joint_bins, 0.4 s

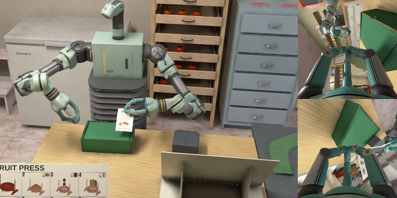R joints 74 40 -50 92 -115 111 106, 533 -145 946, 2 59 -81, 2 81 59, 0, tips 0 -8 144, 6 3 144, -6 3 144. L joints 33 37 -17 114 -92 69 141, 475 83 973, 19 -98 -9, -34 2 -94, 0, tips 0 10 145, 6 -3 145, -6 -3 145. Torso joints 248. Base. Camera 1977 223 1938, -86 -2 -51, -4 100 2

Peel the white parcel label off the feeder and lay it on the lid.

128 128 128 128 128 128 128 15 128 116 135 142 136 138 113 136 138 135 104 101 132 92 110 155 0 128 128 128 128 128 128 128 128 128 128 128 128 128
